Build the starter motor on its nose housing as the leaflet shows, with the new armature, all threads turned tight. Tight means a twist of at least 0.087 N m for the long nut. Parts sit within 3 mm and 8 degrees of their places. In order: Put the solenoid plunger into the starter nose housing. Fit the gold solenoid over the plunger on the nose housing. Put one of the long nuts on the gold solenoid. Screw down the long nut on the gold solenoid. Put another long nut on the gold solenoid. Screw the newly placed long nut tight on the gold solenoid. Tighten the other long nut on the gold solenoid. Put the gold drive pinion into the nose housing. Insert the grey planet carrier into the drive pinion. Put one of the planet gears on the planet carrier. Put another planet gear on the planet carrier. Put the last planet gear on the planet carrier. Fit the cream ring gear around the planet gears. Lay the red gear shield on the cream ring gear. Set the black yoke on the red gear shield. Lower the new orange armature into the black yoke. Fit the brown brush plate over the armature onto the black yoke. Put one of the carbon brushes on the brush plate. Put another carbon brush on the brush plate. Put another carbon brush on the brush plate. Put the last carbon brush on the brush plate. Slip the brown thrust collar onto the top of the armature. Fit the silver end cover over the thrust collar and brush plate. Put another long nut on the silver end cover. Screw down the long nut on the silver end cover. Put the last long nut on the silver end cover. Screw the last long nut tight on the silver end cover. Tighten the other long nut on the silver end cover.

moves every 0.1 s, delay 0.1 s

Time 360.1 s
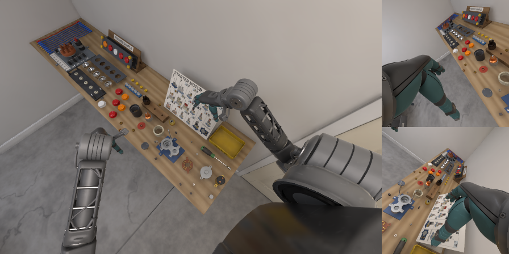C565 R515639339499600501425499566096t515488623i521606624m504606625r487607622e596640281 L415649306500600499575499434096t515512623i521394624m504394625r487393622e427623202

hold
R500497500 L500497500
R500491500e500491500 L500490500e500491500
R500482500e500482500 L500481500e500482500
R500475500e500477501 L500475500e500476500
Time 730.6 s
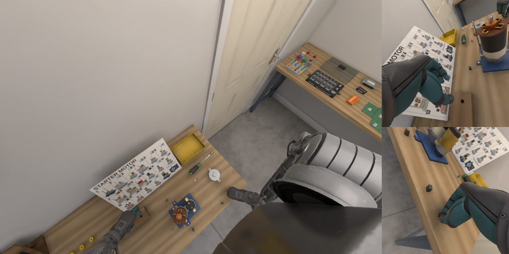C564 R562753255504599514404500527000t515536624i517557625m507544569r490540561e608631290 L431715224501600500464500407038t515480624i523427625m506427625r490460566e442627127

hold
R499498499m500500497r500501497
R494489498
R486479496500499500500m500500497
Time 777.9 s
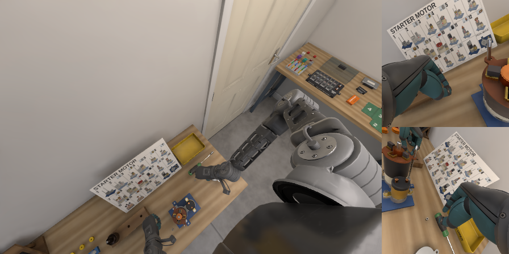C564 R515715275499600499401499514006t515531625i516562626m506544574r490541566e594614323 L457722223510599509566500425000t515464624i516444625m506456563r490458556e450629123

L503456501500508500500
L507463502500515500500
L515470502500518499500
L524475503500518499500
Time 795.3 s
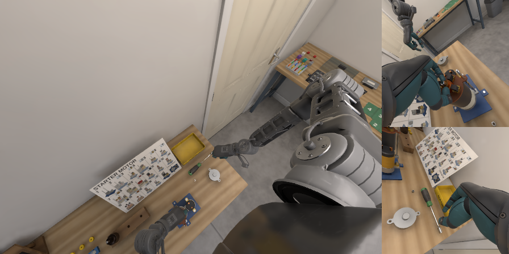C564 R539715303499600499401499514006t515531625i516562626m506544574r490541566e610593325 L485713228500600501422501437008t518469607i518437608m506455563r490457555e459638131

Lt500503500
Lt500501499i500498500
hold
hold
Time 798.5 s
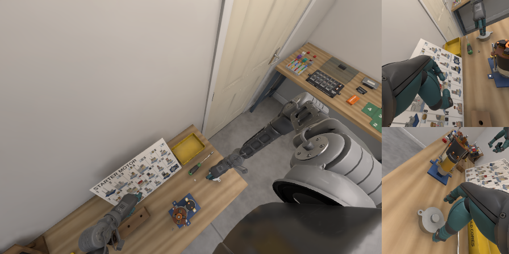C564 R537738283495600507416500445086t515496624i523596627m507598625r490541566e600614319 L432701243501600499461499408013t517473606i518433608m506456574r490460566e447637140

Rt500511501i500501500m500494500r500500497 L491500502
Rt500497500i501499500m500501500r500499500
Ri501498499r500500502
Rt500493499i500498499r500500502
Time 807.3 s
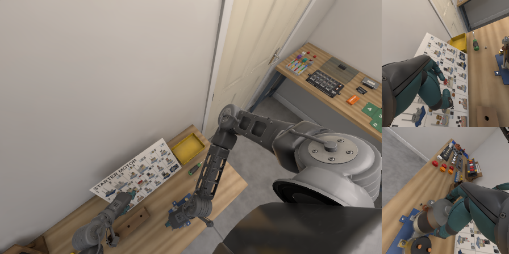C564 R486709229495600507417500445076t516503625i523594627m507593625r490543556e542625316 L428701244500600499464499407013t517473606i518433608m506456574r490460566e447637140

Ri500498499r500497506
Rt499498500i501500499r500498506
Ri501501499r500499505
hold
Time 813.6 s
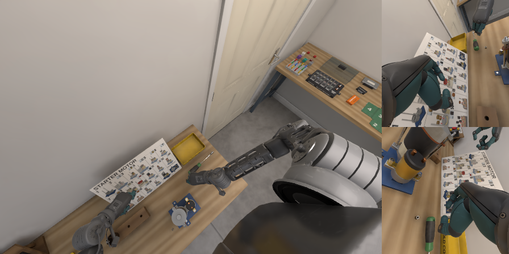C564 R505730277492594533402500478011t517528606i517565608m506543574r490540566e599633298 L428701244500600499464499407013t517473606i518433608m506456574r490460566e446637140

R500530500e491513487
R501525500e492510489
R500521500e493509489
R500517499e494507490
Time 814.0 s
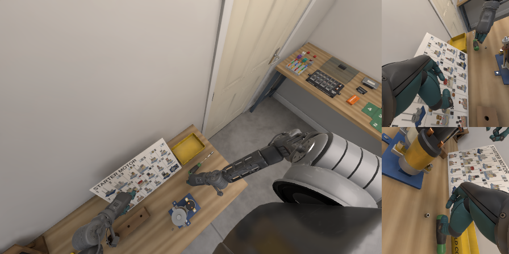C564 R506742277492594533402500478011t517528606i517565608m506543574r490540566e595637293 L428701244500600499464499407013t517473606i518433608m506456574r490460566e446636140

R500514500e495506492 L500500500
R500508501e497503495
R500503500e499501498
hold
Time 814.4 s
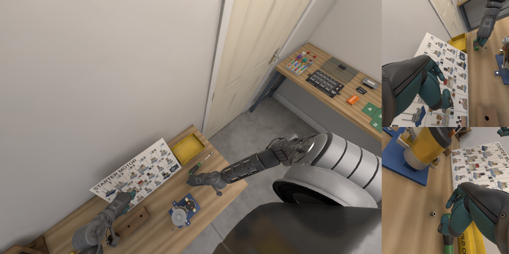C564 R505747277492594533402500478011t517528606i517565608m506543574r490540566e594639291 L428701244500600499464499407013t517473606i518433608m506456574r490460566e446636140

hold
R499510500
R499519500500501501500
R500522499
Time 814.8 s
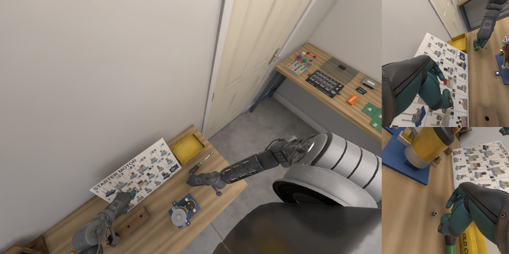C564 R505751277492594533402499479011t517528606i517565608m506543574r490540566e593641287 L428701244500600499464499407013t517473606i518433608m506456574r490460566e446637140

R501519499500501500500
R500515501
R499511500
R500507500
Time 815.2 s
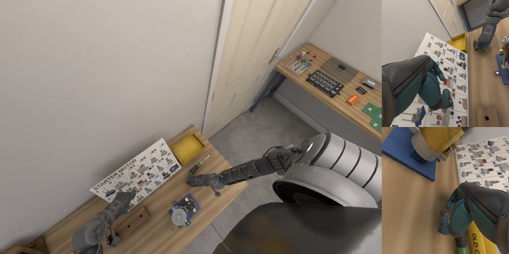C564 R505757277492594533402499479011t517528606i517565608m506543574r490540566e590643282 L428701244500600499464499407013t517473606i518433608m506456574r490460566e446637140

hold
hold
Rt500505500i500496501
hold
Ri500495500
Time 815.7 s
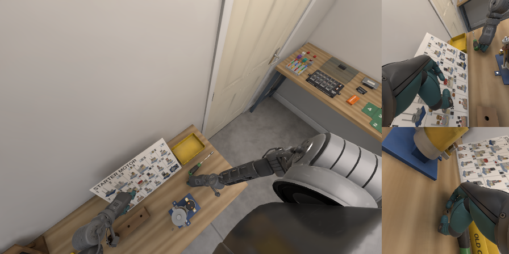C564 R505758277492594533402499479008t517531607i518563608m506543574r490540566e589644281 L428701244500600499464499407013t517473606i518433608m506456574r490460566e446637140

Rt500502500i500495500
Ri501495500
Rt500502500i500495500
Rt500503500i500495500
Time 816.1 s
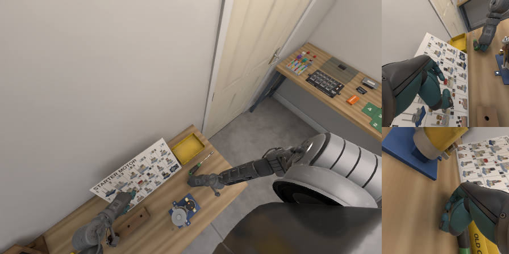C564 R505758277492594533402499479002t517534607i518558608m506543574r490540566e589644281 L428701244500600499464499407013t517473606i518433608m506456574r490460566e446637140

Rt500499499i500499499
Rt501502498i501498498m500500499r500500499
Rt501505497i501496497m500500497r500500497
R500500500t501503498i501497499
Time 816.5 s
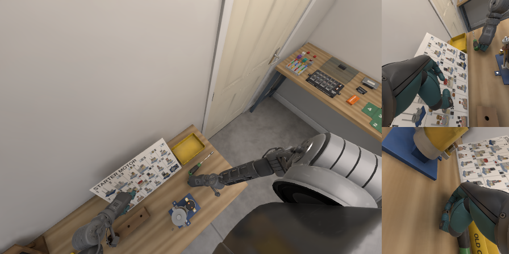C564 R505758277492594533402499479001t518534606i519556607m507543574r490540566e589644281 L428701244500600499464499407013t517473606i518433608m506456574r490460566e446637140

Rt500501500i500498500m500500497r500500497
Rt500501500m500500497r500500497
Rm500500497r500500497
Rm500500497r500501498
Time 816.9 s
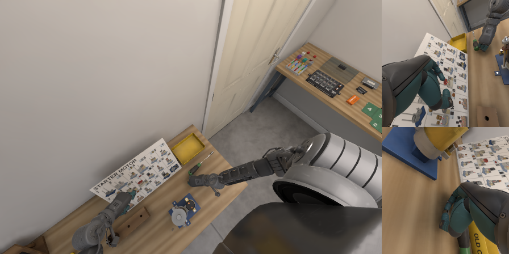C564 R505758277492594533402499479000t518534606i519556608m507544569r490540561e589644281 L428701244500600499464499407013t517473606i518433608m506456574r490460566e446637140

R500498500
R500487500
R499473501t500503499i500497499e511489523
R499460502e515483531
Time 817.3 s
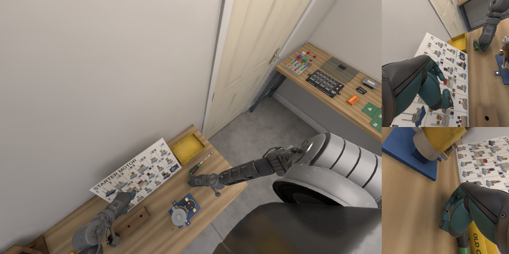C564 R505754277492594533402499479000t518534606i519556608m507544567r490541560e592641286 L428701244500600499464499407013t517473606i518433608m506456574r490460566e446637140

R499452500500499500500e517480532
R497449493500496500500i501496498r500500499e514480529
R492450487500494500500t501504499m500501499e507483526
R484456479500494500500t501505498i501495497m500501498r500501498
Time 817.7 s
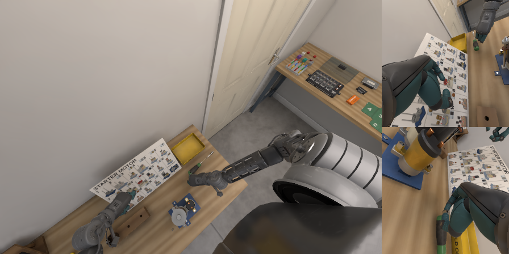C564 R504734275491594533403499476000t517535606i519556608m507544567r490541559e597633298 L428701244500600499464499407013t517473606i518433608m506456574r490460566e446636140

R479462472500494500500m500500497r500501498
R475466467500493500500m500500497r500501498
R474468466500493500500t500502499i500497499m500500499
R473469465500493500500m500500501r500500501
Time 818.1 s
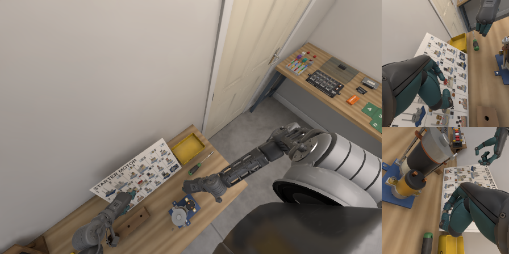C564 R495718263488594532406499467000t518535606i519555608m507544564r490543557e593635300 L428701244500600499464499407013t517473606i518433608m506456574r490460566e446637140

R474469464500493500500m500500502e476512496
R474469465500494500500m500500502r500499502e474512495
R474470466500494500500
R476475468500494500500
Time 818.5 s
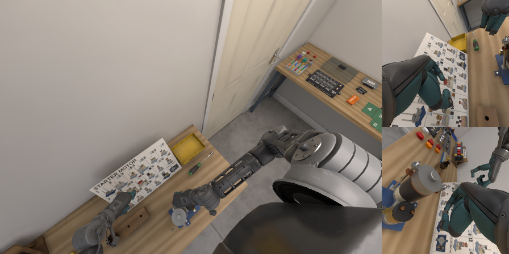C564 R485705249485594531409500458000t517534606i519556608m507544566r490542559e582640297 L428701244500600499464499407013t517473606i518433608m506456574r490460566e446636140

R479483472500495500500
R487499482500497500500
R495512492500498500500
R499512499
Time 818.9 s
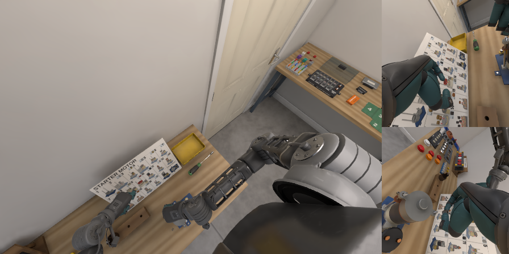C564 R477701239483594530412500452000t517534606i519556608m507544566r490542559e576643293 L428701244500600499464499407013t517473606i518433608m506456574r490460566e446637140

hold
hold
hold
hold
hold
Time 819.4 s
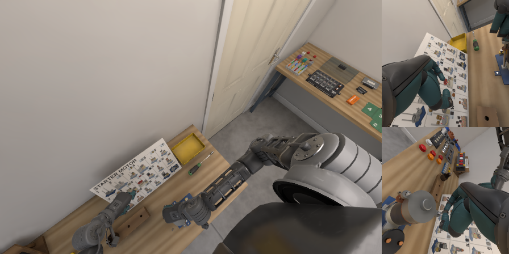C564 R477703239483594530412500452000t517534606i519556608m507544566r490542559e575643293 L428701244500600499464499407013t517473606i518433608m506456574r490460566e446637140

hold
R500502500499500501500
R500503500498500502500
R501505500
R500505500
R500505500
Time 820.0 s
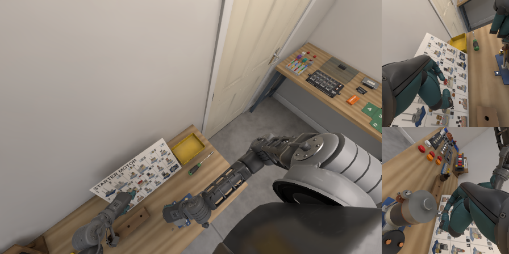C564 R477705239482594528412497452000t517534606i519556608m507544566r490542559e576643293 L428701244500600499464499407013t517473606i518433608m506456574r490460566e446637140

R500504500
R501505500
R500505500
R500504500
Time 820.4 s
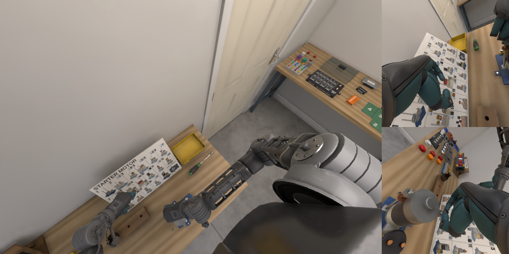C564 R477707239482594528412497452001t517534606i519556608m507544566r490542559e576643292 L428701244500600499464499407013t517473606i518433608m506456574r490460566e446637140

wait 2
Rm500500501
Rt500501500i500499500m500500501
Rt500499500i500501500m500500499
Rt500496501i500503500m500500499
Rt500495501i499505500
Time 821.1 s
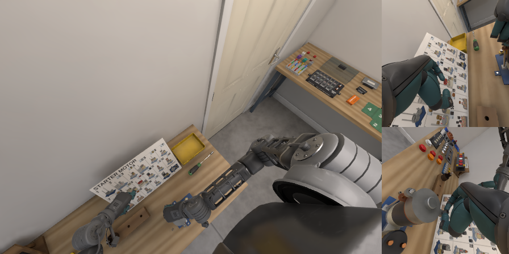C564 R477707238482594528412497452002t517534606i518557608m507544566r490542559e576643292 L428701244500600499464499407013t517473606i518433608m506456574r490460566e446637140

Rt500497500
Rt500500499i499504499m500500502r500499502
Rm500499505r500499504
Ri500501500m500500506r500499505
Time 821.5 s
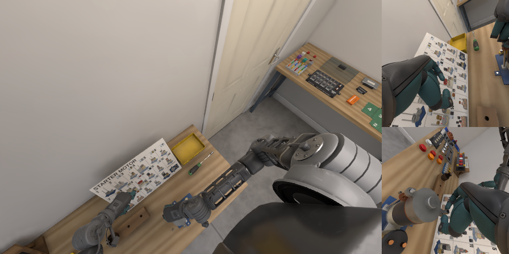C564 R477707239482594528412497452008t517530606i518562608m507544567r490541560e576643292 L428701244500600499464499407013t517473606i518433608m506456574r490460566e446637140

Rt500501500m500500505r500500504
Rm499500504r500500503
hold
hold
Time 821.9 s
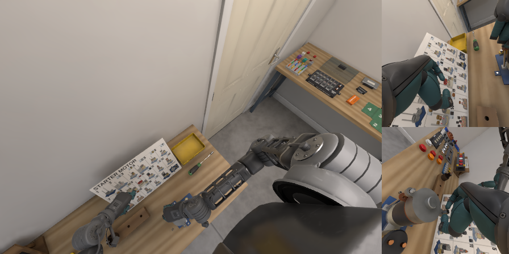C564 R477707239482594528412497452007t517531606i518563608m506543574r490540566e576643292 L428701244500600499464499407013t517473606i518433608m506456574r490460566e446637140

R500500501494500496500
R500501501487500492500
R499500502484500490500
R500500500483500489500
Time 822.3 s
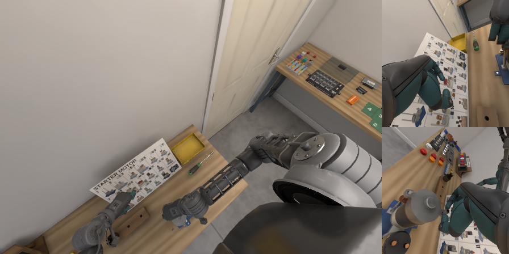C564 R477708238490598514412498452007t517531606i518563608m506543574r490540566e574642297 L428701244500600499464499407013t517473606i518433608m506456574r490460566e446637140

R500501501483500490500
R500501502485500491500
R500500501490500494500
hold
